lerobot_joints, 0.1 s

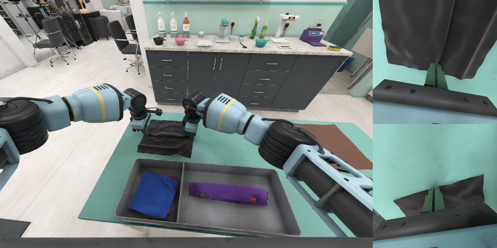R joints 95 4 -80 55 -109 86 153, 591 -29 834, 0 1 -100, -97 23 0, 3. L joints 111 25 -110 65 97 -70 -57, 610 201 834, 0 -1 -100, -99 12 0, 2. Torso joints 434. Base. Head 0 46. Camera 178 0 1346, 70 0 -72, 0 -100 0
{"right_j1.pos": 95.3, "right_j2.pos": 4.3, "right_j3.pos": -79.9, "right_j4.pos": 55.5, "right_j5.pos": -109.4, "right_j6.pos": 86.4, "right_j7.pos": 153.3, "right_grip.pos": 2, "left_j1.pos": 110.8, "left_j2.pos": 24.5, "left_j3.pos": -110.0, "left_j4.pos": 64.9, "left_j5.pos": 97.5, "left_j6.pos": -69.5, "left_j7.pos": -57.4, "left_grip.pos": 2, "t1.pos": 434.3, "forward.pos": 0.0, "left.pos": 0.0, "turn_left.pos": 0.0, "pan.pos": 0.0, "tilt.pos": 45.9}

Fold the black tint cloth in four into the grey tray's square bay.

{"right_j1.pos": 95.1, "right_j2.pos": 4.0, "right_j3.pos": -79.9, "right_j4.pos": 54.5, "right_j5.pos": -109.4, "right_j6.pos": 86.2, "right_j7.pos": 152.7, "right_grip.pos": 3, "left_j1.pos": 110.4, "left_j2.pos": 24.4, "left_j3.pos": -110.0, "left_j4.pos": 64.5, "left_j5.pos": 97.6, "left_j6.pos": -69.5, "left_j7.pos": -57.7, "left_grip.pos": 3, "t1.pos": 433.9, "forward.pos": 0.0, "left.pos": 0.0, "turn_left.pos": 0.0, "pan.pos": -0.1, "tilt.pos": 45.9}
